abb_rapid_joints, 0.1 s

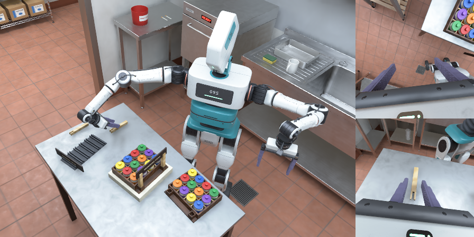R joints 90 66 -124 48 -64 110 3, 271 -564 48, -63 31 -71, 44 90 0, 44. L joints 115 66 -96 98 103 -106 32, 432 378 249, 0 0 -100, -1 -100 0, 128. Torso joints 398. Base. Camera 1437 205 1406, -69 -22 -69, -33 94 4
T_ROB_R: MoveAbsJ [89.6,66.4,-123.8,48.4,-63.7,109.9,2.7], vmax, fine, tool0;
T_ROB_R: g_MoveTo 43.6;
T_ROB_L: MoveAbsJ [115.5,66.4,-96.1,97.8,102.7,-105.6,32.2], vmax, fine, tool0;
T_ROB_L: g_MoveTo 128.0;
Set_torso [398.3];
Set_base [0.0,0.0,0.0];

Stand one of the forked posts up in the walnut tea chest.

T_ROB_R: MoveAbsJ [88.0,65.4,-123.7,47.1,-63.2,109.1,2.1], vmax, fine, tool0;
T_ROB_L: MoveAbsJ [115.4,66.4,-96.1,97.8,102.7,-105.6,32.2], vmax, fine, tool0;
